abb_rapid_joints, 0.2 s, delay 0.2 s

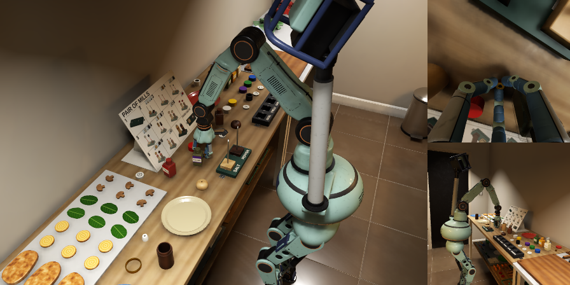R joints 1 33 116 0 24 -86, 428 -8 15, 0 0 -100, 9 100 0, 11, tips 0 -11 146, 12 7 146, -13 8 146. Torso joints 294. Base. Camera -110 1127 1088, 31 -71 -63, -92 -39 -1
MoveAbsJ [0.9,33.2,115.7,0.0,24.2,-86.0], vmax, fine, tool0;
g_MoveTo 10.7;
Set_thumb [0.0,-10.6,146.5];
Set_index [12.3,7.1,146.3];
Set_middle [-13.1,7.7,146.4];
Set_torso [294.3];
Set_base [0.0,0.0,0.0];

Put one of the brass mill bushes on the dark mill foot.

MoveAbsJ [1.0,32.4,115.8,0.3,25.0,-86.3], vmax, fine, tool0;
g_MoveTo 0.0;
Set_thumb [0.0,2.1,139.9];
Set_index [-3.3,-1.6,136.7];
Set_middle [3.7,-2.1,136.8];
Set_base [0.0,-0.2,0.0];
